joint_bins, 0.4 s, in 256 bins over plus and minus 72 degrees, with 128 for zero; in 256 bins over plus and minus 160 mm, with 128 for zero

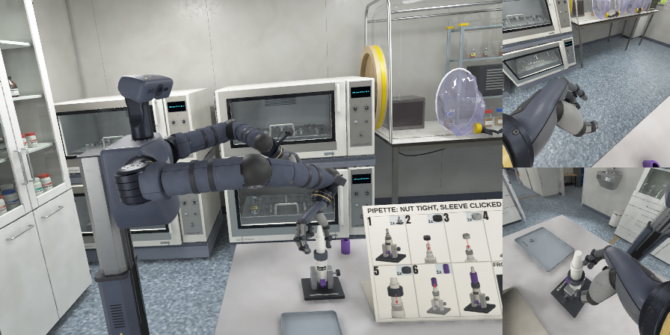R joints 95 12 -118 54 -76 115 32, 568 -237 1035, 12 -45 -89, -97 -25 0, 55, tips 15 12 124, 24 81 126, 7 81 126, -10 41 64, -22 40 57. L joints 97 37 -96 110 47 -97 150, 611 167 1142, 53 -22 -82, -38 -92 0, 32, tips 15 -14 125, 15 -79 126, 6 -44 74, -9 -41 66, -21 -39 59. Torso joints 778. Base. Camera 358 -1232 1554, 3 97 -25, 100 -6 -8

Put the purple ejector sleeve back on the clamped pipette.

132 122 125 138 124 123 121 146 128 128 128 128 128 128 128 128 128 128 127 129 129 128 129 128 128 128 128 128 128 128 86 128 128 128 128 128 128 128 128 128 128 128 128 128 128 128 127 128 128 128
